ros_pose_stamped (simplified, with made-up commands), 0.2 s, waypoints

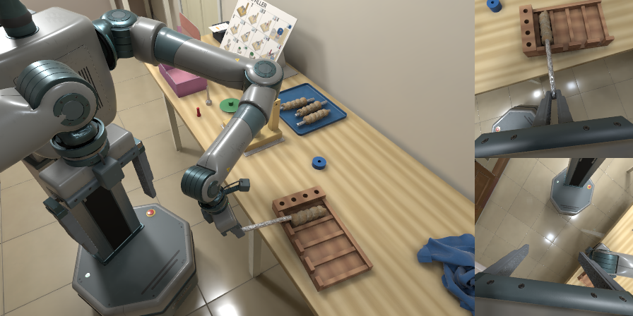R 496 -166 397, 0 0 -100, 0 100 0, 128. L 574 79 79, 18 26 -95, 82 -57 0, 13. Base. Camera 857 -304 872, -41 56 -72, 83 56 -3
right_pose: {position: {x: 0.4963, y: -0.1661, z: 0.3965}, orientation: {x: 0.000, y: -1.000, z: 0.000, w: 0.001}}
right_gripper: {position: 0.1280}
left_pose: {position: {x: 0.5738, y: 0.0791, z: 0.0791}, orientation: {x: -0.875, y: -0.456, z: -0.144, w: 0.074}}
left_gripper: {position: 0.0133}
base: {forward: 0.0000, left: 0.0000, turn_left: 0.000}

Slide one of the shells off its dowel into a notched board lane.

right_pose: {position: {x: 0.4962, y: -0.1660, z: 0.3966}, orientation: {x: 0.000, y: -1.000, z: 0.000, w: 0.001}}
left_pose: {position: {x: 0.5903, y: 0.0892, z: 0.1439}, orientation: {x: -0.867, y: -0.496, z: -0.034, w: 0.018}}
left_gripper: {position: 0.0100}
base: {forward: 0.0004, left: 0.0002, turn_left: 0.000}
